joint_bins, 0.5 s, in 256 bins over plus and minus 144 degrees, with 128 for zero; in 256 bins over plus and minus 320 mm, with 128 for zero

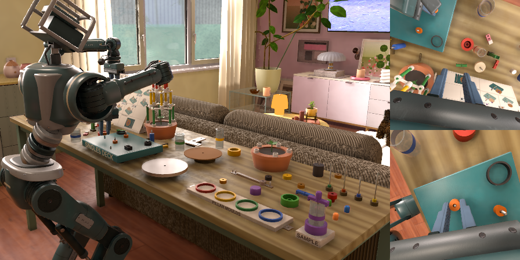R joints 102 3 -105 117 -94 60 35, 275 97 73, 4 25 -97, 99 -17 0, 21. L joints 129 48 -110 107 -63 92 -122, 411 209 252, 0 1 -100, -4 100 1, 32. Torso joints 290. Base. Camera -631 -1468 562, 66 70 -26, 73 -69 0

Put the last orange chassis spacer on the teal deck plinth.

128 128 128 128 128 128 128 25 128 128 128 128 128 128 128 73 128 128 128 128
